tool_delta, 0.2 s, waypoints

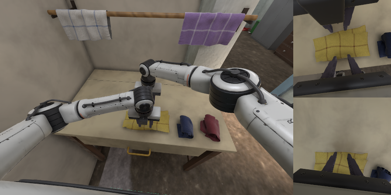R 7 526 396, 0 100 -2, 99 0 -11, 43. L -7 527 274, 1 99 14, 100 0 -10, 44. Base. Head 6 49. Camera 1358, 0 75 66, 100 0 0

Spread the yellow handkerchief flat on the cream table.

R499500503500499500500 L500499502500500500500 B500500500
